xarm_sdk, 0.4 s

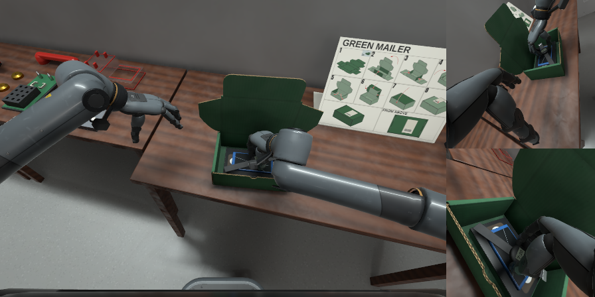R 502 -105 57, 0 0 -100, 95 31 0, 36, tips 17 15 124, 25 66 125, 6 69 125, -14 61 121. L 520 184 167, 1 0 -100, -49 87 -1, 96, tips 17 15 121, 29 -109 122, 6 -109 124, -18 -109 120. Base. Head 0 54. Camera 123 0 638, 58 0 -81, 0 -100 0
right.set_servo_cartesian([501.5, -104.5, 57.0, 180.0, 0.2, 107.9])
right.set_gripper_position(319)
right.move_thumb(16.6, 15.4, 123.7)
right.move_index(25.3, 66.5, 125.2)
right.move_middle(5.6, 69.3, 124.5)
right.move_ring(-13.8, 60.6, 121.0)
left.set_servo_cartesian([520.5, 183.5, 167.2, -179.6, 0.3, -150.9])
left.set_gripper_position(850)
left.move_thumb(16.9, 15.0, 120.7)
left.move_index(29.4, -108.7, 122.4)
left.move_middle(5.6, -109.4, 123.5)
left.move_ring(-18.2, -109.1, 120.2)
base.move(0.0, 0.0, 0.0)
head.move(0.0, 54.4)

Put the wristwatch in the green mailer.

right.set_servo_cartesian([501.6, -104.5, 57.4, 179.9, 0.2, 108.0])
right.set_gripper_position(345)
right.move_thumb(16.7, 14.3, 123.7)
right.move_index(25.3, 68.7, 125.6)
right.move_middle(5.6, 71.4, 124.8)
right.move_ring(-13.8, 63.2, 121.1)
left.set_servo_cartesian([520.6, 183.5, 167.1, -179.6, 0.3, -150.9])
left.move_thumb(16.8, 15.5, 120.7)
left.move_index(29.1, -108.9, 122.5)
left.move_middle(5.6, -108.6, 123.2)
left.move_ring(-17.8, -108.4, 120.5)
head.move(-0.1, 54.4)
